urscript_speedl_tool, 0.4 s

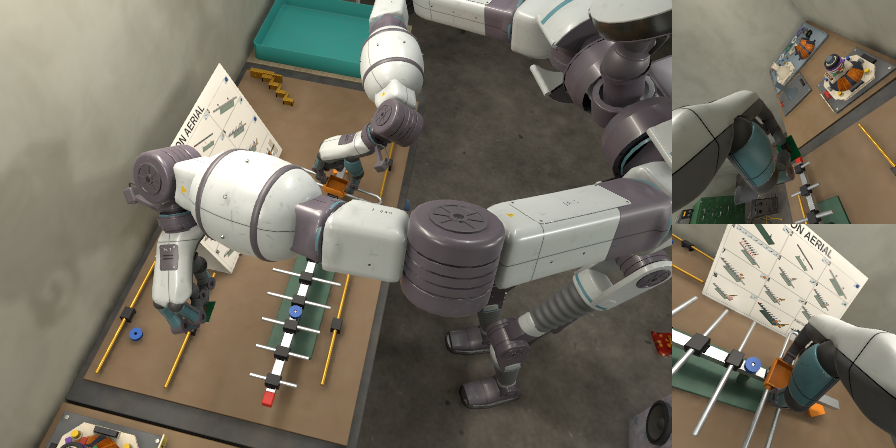R 45 1004 871, -3 100 0, -94 -2 34, 31, tips 23 20 153, 22 87 154, 8 56 78. L -189 848 433, 34 94 -5, 16 0 99, 4, tips 24 -39 134, 27 -71 136, 9 -56 79. Base. Camera 1119, 4 80 59, 100 -5 0

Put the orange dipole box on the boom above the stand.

speedl(in_tool([0.001, 0.000, -0.018, 0.00, 0.00, 0.00]), a=5) # right
rq_move(167) # right
set_thumb([-0.003, -0.020, 0.000]) # right
set_index([0.000, 0.030, 0.003]) # right
set_middle([0.000, -0.003, 0.015]) # right
speedl(in_tool([0.000, 0.000, 0.000, 0.00, 0.00, 0.00]), a=5) # left
rq_move(255) # left
set_thumb([0.000, 0.000, 0.000]) # left
set_index([0.000, 0.000, 0.000]) # left
set_middle([0.000, 0.000, 0.000]) # left
set_base([0.000, 0.000, 0.000])
